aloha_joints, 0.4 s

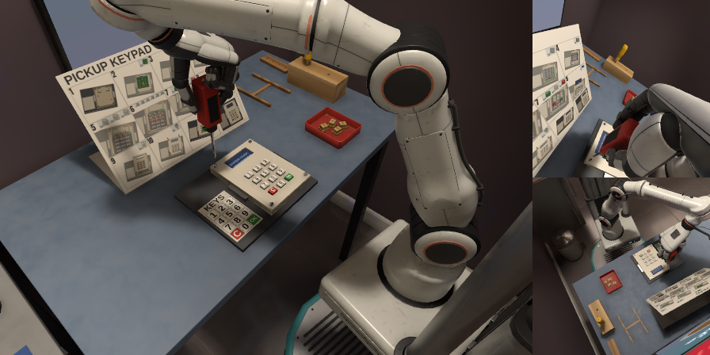R joints -38 20 67 -88 142 60, 546 225 1087, 2 1 -100, 11 -99 -1, 35, tips 23 37 176, 33 94 178, 8 93 178, -14 61 80, -31 59 72. Torso joints 380. Base. Camera -52 531 1542, 54 -43 -73, -61 -79 1
[-0.666, 0.347, 1.172, -1.537, 2.470, 1.051, 0.26, 0.023, 0.037, 0.176, 0.033, 0.094, 0.178, 0.008, 0.093, 0.178, -0.014, 0.061, 0.080, -0.031, 0.059, 0.072, 0.380, 0.000, 0.000, 0.000]

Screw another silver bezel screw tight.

[-0.666, 0.348, 1.191, -1.502, 2.442, 1.083, 0.15, 0.023, 0.075, 0.163, 0.031, 0.073, 0.172, 0.007, 0.076, 0.170, -0.014, 0.061, 0.080, -0.030, 0.059, 0.073, 0.380, 0.000, 0.000, 0.000]
